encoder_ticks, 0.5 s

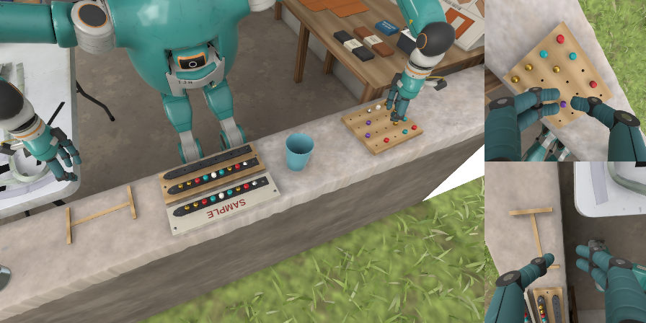R joints 90 117 -62 126 106 -77 -146, 381 -398 123, -1 1 -100, -100 0 1, 33, tips 0 -25 145, 12 24 146, -12 24 147. L joints 119 98 -102 88 -74 74 -25, 508 490 76, -1 0 -100, 80 -60 -1, 14, tips 0 16 129, 12 -15 130, -12 -15 131. Torso joints 335. Base. Camera 901 -101 679, -55 16 -82, 36 93 -5
3068,3381,1340,3482,3257,1171,387,33,0,-25,145,12,24,146,-12,24,147,3403,3163,885,3051,1203,2895,1766,14,0,16,129,12,-15,130,-12,-15,131,335,0,0,2048

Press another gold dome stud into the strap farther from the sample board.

3068,3381,1340,3483,3257,1171,387,33,0,-26,145,12,24,146,-12,24,147,3350,3146,880,2971,1220,2857,1685,14,0,16,130,12,-16,131,-12,-15,130,335,0,0,2048
